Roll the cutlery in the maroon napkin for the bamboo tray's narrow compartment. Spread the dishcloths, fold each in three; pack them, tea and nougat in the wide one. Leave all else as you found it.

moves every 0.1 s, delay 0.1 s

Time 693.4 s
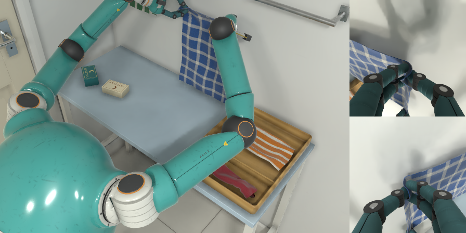C543 R545650530525544586470588464000t500496646i512505647m488504647e542668419 L506651564582543538530412536000t500506646i512494648m488495648e405676528

R499513499 L500514500
R498519497499500502500 L499519500498500502500
R497521495497500503500 L497521497497500503500
R494521493495500504500 L494521493496500504500
R491520490495501504500 L491520490495499505500
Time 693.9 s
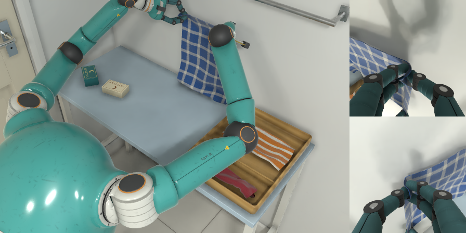C543 R545658529524546586467587463000t500496646i512505647m488504647e544672417 L505658563581546537532413538000t500506646i512494648m488495648e403679528

R489519487494501504500 L489519487495499505500
R487518485494501504500 L488518485495500505500
R485517483494500504500 L486517484494500505500
R484517483494500504500 L485517482494499505500
R485517483494501504500 L484517481495499505500
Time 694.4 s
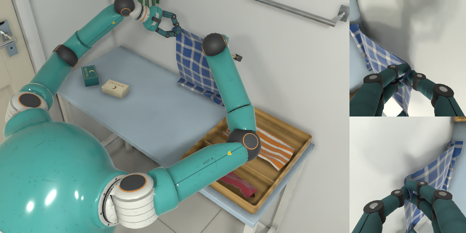C543 R538669522521556580461580454000t500496646i512505647m488504647e546676414 L499669556576557533539420546000t500506646i512494648m488495648e397683529

R485517483494501505500 L484517481495500505500
R485517483494500505500 L485518483495500506500t500481490
R486518484494500504500 L487518484495500506500
R487518485494501504500 L488518485495499506500
R488519486493501504500 L488518486494499506500
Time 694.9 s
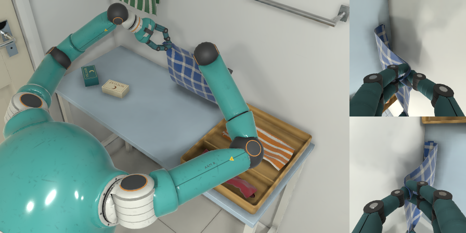C543 R530678512517566573454571447000t500496646i512505647m488504647e548679411 L490679546569566528546429553000t500506646i512494648m488495648e390685529

R488519486493500504500 L488519486494500505500
R488519486494500504500 L488519486495500505500
R488518486494501504500 L488519486495499506500e496507499
R488518487493501504500 L489518486495499506500
R487519487493500505500 L489519486495500506500
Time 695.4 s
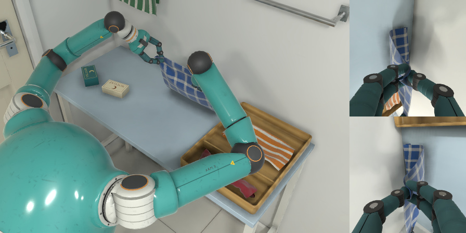C543 R523689504513575565448561440000t500496646i512505647m488504647e549683409 L483690538561576523552440561000t500506646i512494648m488495648e387688529

R488519486493500505500 L488519486495500506500
R488518486494501504500 L488519486495499506500
R488518486494501504500 L488518486495499505500
R488519486493501504500 L488518486495500506500
R488519486493500504500 L488518486495500506500
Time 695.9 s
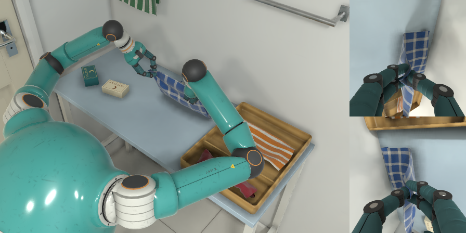C543 R516700496507583555443549434000t500496646i512505647m488504647e549687408 L476700530553583516557451567000t500506646i512494648m488495648e383691528

R488518487494500504500 L488519486495499506500
R488518486494501503500 L488519486495499506500
R487519486494501503500 L488518486495500505500
R487519486493500504500 L488518485495500505500
R488519486493500504500 L488519486496500506500
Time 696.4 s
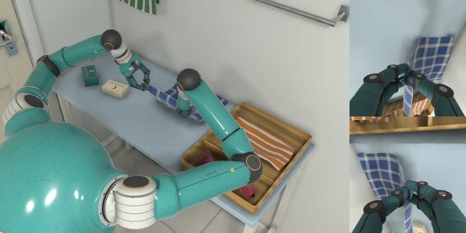C543 R509710488502589545439537430000t500496646i512505647m488504647e548692407 L469711522543590508561464571000t500505646i512494648m488495647e380694528

R488518486494500503500 L489519486496500506500
R487519486494500503500 L488519485495499506500
R487518486494501504500 L488518485495499506500
R488518486493501504500 L488518486495500506500
R488518486493500503500 L488518485495500506500
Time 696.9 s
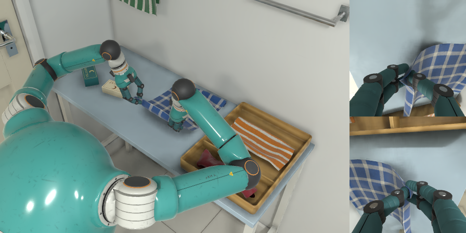C543 R502721480496594534437524426000t500496647i512505647m488504647e548697406 L463721514533594501563477574000t500505646i512494648m488495647e377698527

R487517486493500503500 L488517485496500506500
R487517485492500504500e499506499 L487517485496500507500
R488516486493500503500e501499498 L488516486496500506500
R490513488495500503500e503495497 L490514488496500505500
R492509490497500503500e502498497 L492510490497500503500
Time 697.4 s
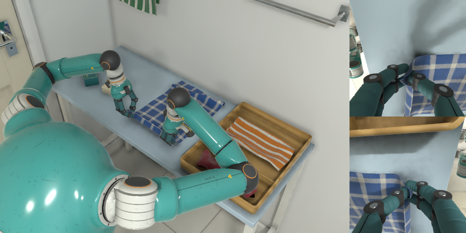C543 R495731472490597521436510424000t500496647i512504647m488504647e547700406 L456731505522597494565490576000t500505646i512494648m488495647e375701526

R494507493498500502500e501502497 L494506493498500502500
L497503496
R499501499
hold
hold
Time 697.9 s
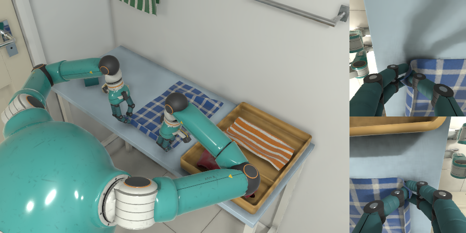C543 R492734469487597518436506424000t500496647i512504647m488504647e548700405 L453734502519598491565495576000t500505646i512494648m488495647e374702525

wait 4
R499500499499501500500 L499500499499500500500
R498500497498501501500 L498501498
R498500496 L497501498499500501500
R499500496 L498501498
R499500498499500500500
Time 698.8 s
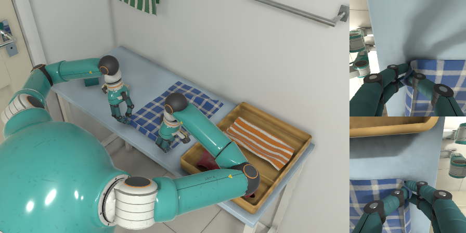C543 R491734467486598517435504424000t500496647i512504647m488504647e548700405 L452734501518598489565496576000t500505646i512494648m488495647e373702525

hold
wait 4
Rt500516491i500489495m500489495 Lt500484491i500515493m500513494
Rt500505495i500498497m500498497 Lt500495496i500505496m500503497
Rt500492498i500508499m500508499 Lt500507499i500494498m500493499
Rt500487499i500511500m500512500 Lt500511499i500490498m500489499
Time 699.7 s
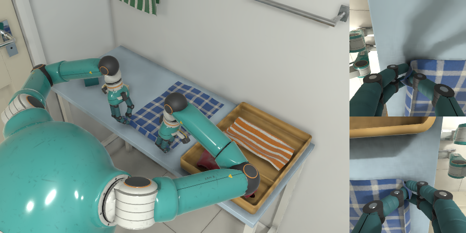C543 R491734467487598516435503424000t500495646i512505646m488505646e548700405 L452734501518598489565497576000t500506646i512493648m488495647e374703525

Rt500487500i500512501m500512501 Lt500512500i500490499m500488500
Rt500492501i500507501m500507501 Lt500507500m500493500
Rt500498500 Li500498500
Ri500500501
hold
Ri500499500
Lm500501500
